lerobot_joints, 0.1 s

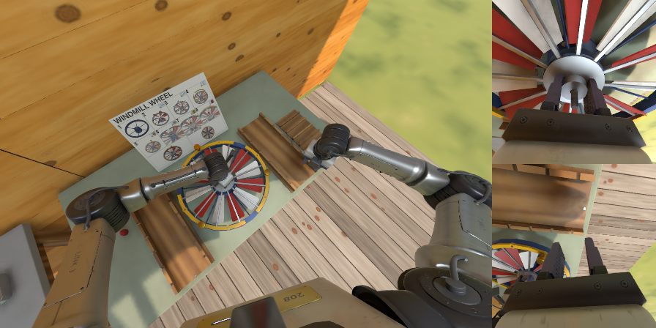R joints 29 62 -47 123 -118 91 99, 384 -322 194, 0 0 -100, -76 -66 -1, 37. L joints 60 20 -96 94 60 -77 -157, 436 31 87, -1 0 -100, -83 -56 1, 37. Torso joints 483. Base. Head -15 69. Camera 214 -14 800, 35 -9 -93, -26 -97 0
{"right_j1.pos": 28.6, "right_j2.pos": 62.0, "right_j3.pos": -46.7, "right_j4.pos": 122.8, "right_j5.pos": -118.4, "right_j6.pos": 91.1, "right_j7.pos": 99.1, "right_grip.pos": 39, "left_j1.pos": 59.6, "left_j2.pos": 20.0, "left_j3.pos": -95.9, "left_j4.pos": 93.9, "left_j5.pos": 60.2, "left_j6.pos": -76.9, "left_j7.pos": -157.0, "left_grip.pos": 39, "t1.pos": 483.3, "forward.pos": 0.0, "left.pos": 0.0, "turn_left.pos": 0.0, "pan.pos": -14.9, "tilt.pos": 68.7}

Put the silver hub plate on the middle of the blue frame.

{"right_j1.pos": 28.6, "right_j2.pos": 62.0, "right_j3.pos": -46.8, "right_j4.pos": 122.8, "right_j5.pos": -118.4, "right_j6.pos": 91.1, "right_j7.pos": 99.1, "right_grip.pos": 39, "left_j1.pos": 59.6, "left_j2.pos": 20.1, "left_j3.pos": -96.0, "left_j4.pos": 94.1, "left_j5.pos": 59.9, "left_j6.pos": -76.8, "left_j7.pos": -156.8, "left_grip.pos": 51, "t1.pos": 483.3, "forward.pos": 0.0, "left.pos": 0.0, "turn_left.pos": 0.0, "pan.pos": -14.9, "tilt.pos": 68.6}
